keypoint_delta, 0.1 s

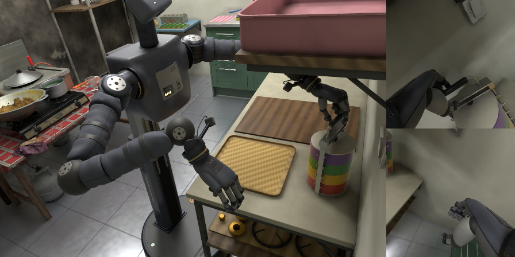R 7 587 541, 0 100 0, 80 0 -60, 47, tips 15 16 124, 21 78 125, 4 79 125, -12 79 122, -28 81 109. L 409 566 807, 24 93 -28, -67 37 65, 15, tips 15 -26 124, 15 -68 125, 7 -44 72, -10 -40 66, -22 -40 59. Base. Camera 833, -8 55 83, 99 14 0

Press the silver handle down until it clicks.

R501501499497500503504500498t500500500i500500500m500500500r500500500l500500500 L501518499502499500496503506t500500500i500500500m499500503r500500500l500500500 B500500500
